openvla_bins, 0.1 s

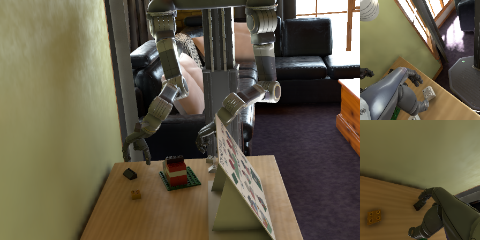R -157 148 1700, 8 94 33, -85 -11 51, 77, tips 15 1 124, 24 93 125, 6 93 125, -10 40 66, -21 39 59. L 125 121 1855, 8 94 33, 89 8 -44, 44, tips 15 -17 124, 23 -76 125, 6 -76 125, -10 -40 66, -22 -39 60. Base. Camera 777, -8 -94 -32

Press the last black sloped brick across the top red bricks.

120 134 146 130 150 135 204 128 128 128 128 128 128 128 128 128 128 128 128 128 128 128 128 129 129 128 128 128 118 128 128 128 128 128 128 128 128 128 128 128 128 128 128 128 128 128 128
